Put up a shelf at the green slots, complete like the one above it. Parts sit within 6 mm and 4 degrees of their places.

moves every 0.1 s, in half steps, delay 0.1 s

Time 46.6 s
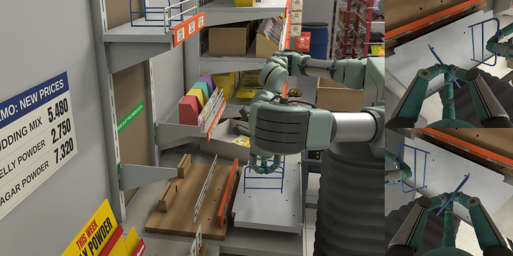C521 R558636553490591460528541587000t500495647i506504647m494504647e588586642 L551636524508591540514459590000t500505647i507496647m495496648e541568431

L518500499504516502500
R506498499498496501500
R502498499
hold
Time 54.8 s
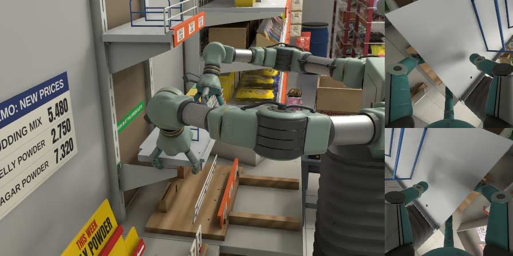C521 R505620595480581445515558580092t500446647i547527646m454526646e586581640 L485620510507582557522443579092t500554647i547473647m453473647e539571435

R445496509 L446496518
R464496505 L465496511m501501499
Rm500499501 L484496509
Li499508499
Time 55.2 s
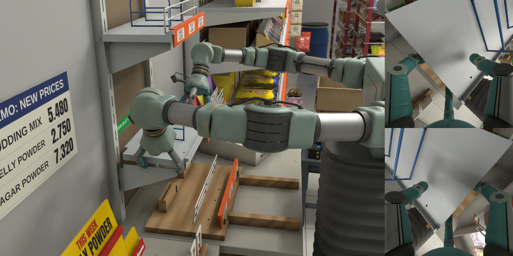C521 R497620597480582446515557581092t500446647i547527647m453527646e580580634 L477620512507581558523442578091t500554647i547473647m454473647e536572444

hold
Ri498493499m500499500
hold
Li499507500
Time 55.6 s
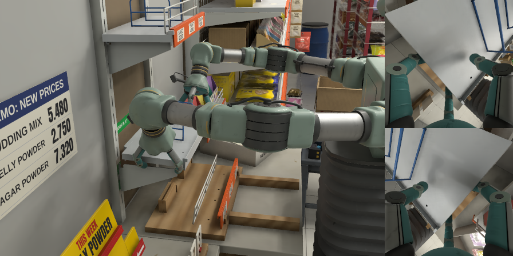C521 R497620597480582446515557581092t500446647i546527647m453527647e580579634 L477620512507581558523443579091t500554647i546474646m453473646e536572444

hold
R498496497500498500500 L499494503
R487496498 L490494506500502500500m500501500
R479496500499498498500i500494500 L482496508
R475500501m501499500 L478500510
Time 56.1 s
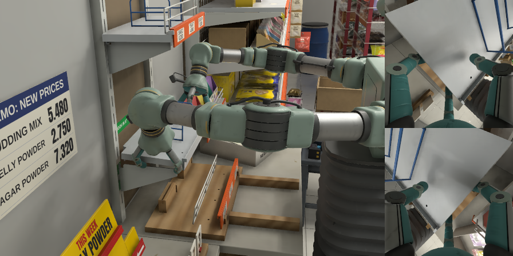C521 R495620597480582446515557581091t500446647i546526647m453527647e578579631 L475620513507581558523442578091t500554647i546474646m453473646e535572447

R479502500 L482502508
R487506498 L490506506500500500500i500506501
R495508496 L499508505
R502514496500498500500m501498499 L505512504499502498500
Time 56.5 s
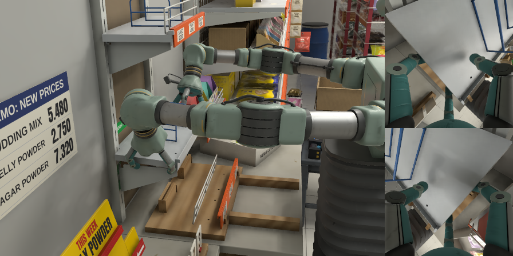C521 R491622598481581445515558580091t500446647i546526647m453528647e574579627 L472622513508581558522442579092t500554647i547474647m453473646e534573453

R504516495 L506516503
R504520495501498497500 L505518504499502498500
R503518494m501498500 L506516503
R503514494501498497500i501495499 L506512503499502498500i500506499
